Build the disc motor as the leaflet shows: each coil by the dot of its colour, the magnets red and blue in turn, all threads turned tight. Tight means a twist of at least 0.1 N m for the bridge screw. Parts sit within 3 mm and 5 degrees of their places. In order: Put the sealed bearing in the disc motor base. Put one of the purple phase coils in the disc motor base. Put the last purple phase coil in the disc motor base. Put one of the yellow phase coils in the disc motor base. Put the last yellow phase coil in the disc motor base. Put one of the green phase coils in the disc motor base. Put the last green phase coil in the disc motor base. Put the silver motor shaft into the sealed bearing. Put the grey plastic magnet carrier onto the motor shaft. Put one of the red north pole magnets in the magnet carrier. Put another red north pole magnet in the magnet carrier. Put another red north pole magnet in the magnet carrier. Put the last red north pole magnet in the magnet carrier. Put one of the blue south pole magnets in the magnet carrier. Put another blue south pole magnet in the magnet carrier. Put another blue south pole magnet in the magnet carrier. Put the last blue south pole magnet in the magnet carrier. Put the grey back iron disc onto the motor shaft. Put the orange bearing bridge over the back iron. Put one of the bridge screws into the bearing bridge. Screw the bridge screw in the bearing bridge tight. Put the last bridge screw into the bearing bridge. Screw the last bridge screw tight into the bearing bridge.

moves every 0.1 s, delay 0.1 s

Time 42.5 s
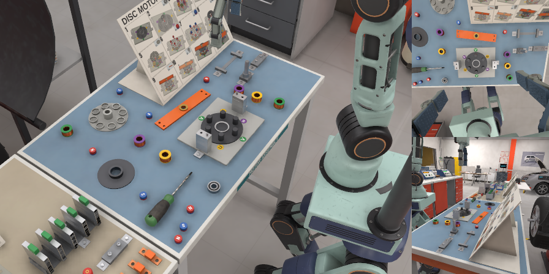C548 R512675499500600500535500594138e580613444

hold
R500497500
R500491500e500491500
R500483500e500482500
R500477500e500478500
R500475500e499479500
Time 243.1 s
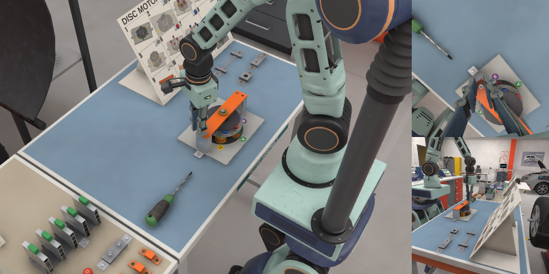C548 R495737473500600500451500587017e540598439

R500500500500500500500
hold
hold
hold
R500500500500502500500
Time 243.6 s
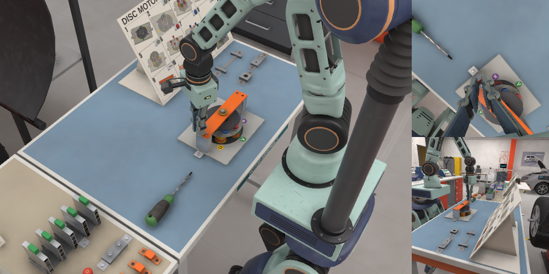C548 R496737473501600500451501587009e540598439

R499500501500519500500e497501495
R499500503500542500500
R499500504500554500500
R500500504500556500500
R501500504501556500500
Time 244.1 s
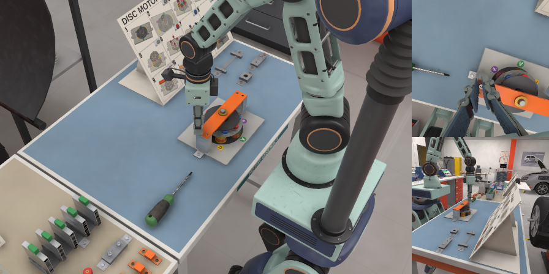C548 R495737474500600499513501599009e538599438

R502500504501557500500
R502500503500557500500
R503500503500557499500e493501490
R503500502500557499500
R503500501501555499500
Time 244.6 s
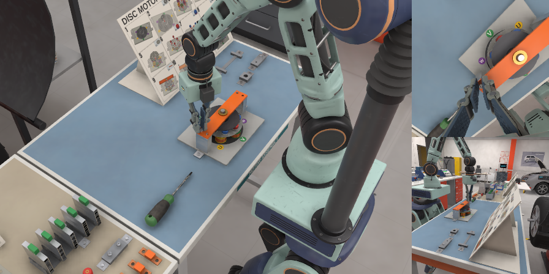C548 R497737475500600499594500535009e535600434

R502500501501537500500
R501500500500514500500
R500500500500503500500
hold
hold
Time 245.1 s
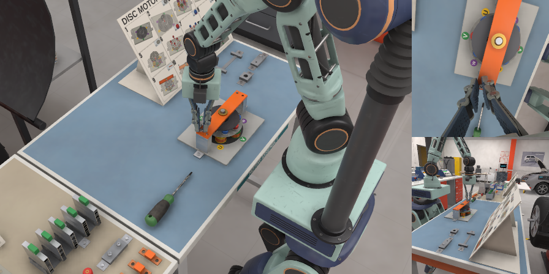C548 R497737475500600500600500491009e534600432

R500500500500500500510
R500500500500500500508
hold
hold
R500501500500498500500
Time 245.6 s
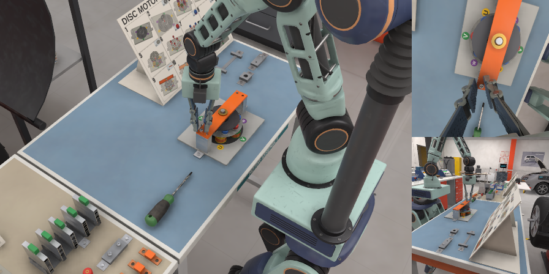C548 R497736476500600500600500491017e534600432

R499500500500480500500
R497500500500458500500
R496500500500446500500
R496499499500443500500
R497500497500443500500
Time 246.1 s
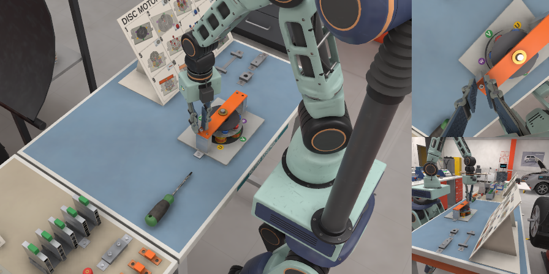C548 R496736475500600500585500552018e535599434

R498500496500443500500
R499500496500444500500
R499500497500443500500
R500500497499443500500
R501501496499445500500
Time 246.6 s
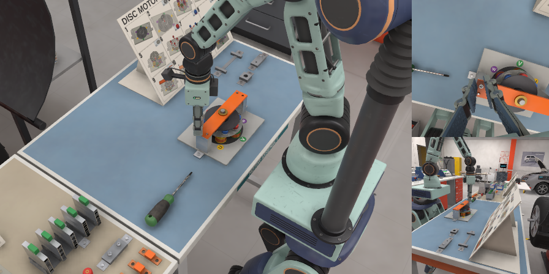C548 R495736473500600500493500600018e538599438

R501501497500463500500e501499500
R500500499500485500500
hold
hold
R500500500500500500482
